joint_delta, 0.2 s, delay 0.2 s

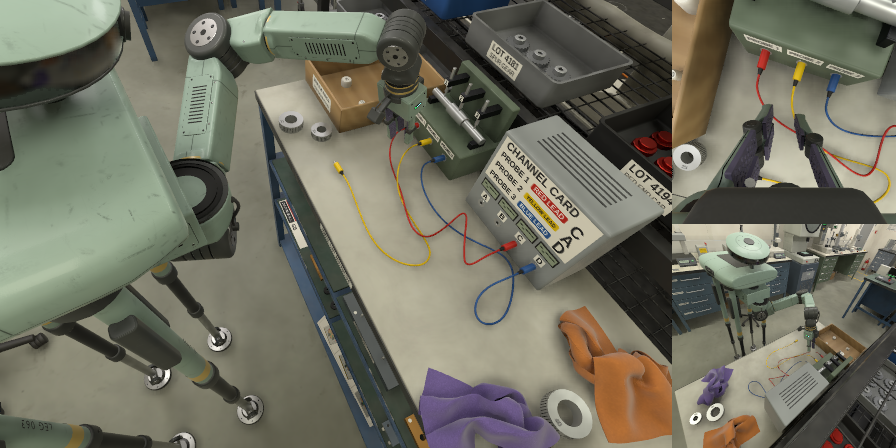R joints -65 108 67 112 79 94 118, 704 38 98, 30 3 -95, 18 -98 2, 27. Torso joints 552. Base. Camera 223 -391 651, 33 44 -84, 85 -52 6

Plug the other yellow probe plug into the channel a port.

R363506411677512453113500 B500500500
